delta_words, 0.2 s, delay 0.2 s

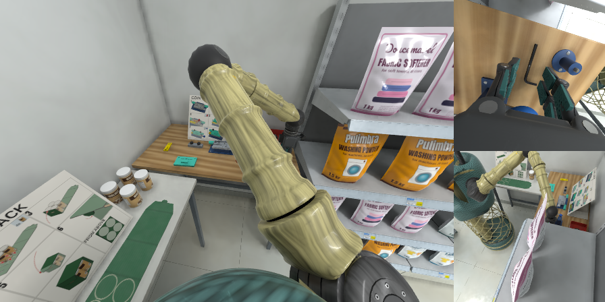R 321 547 657, 1 100 0, -21 0 -98, 47. Base. Head -30 38. Camera 601, 0 62 79, 100 0 0

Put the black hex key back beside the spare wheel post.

R up 86 away 1 open 33
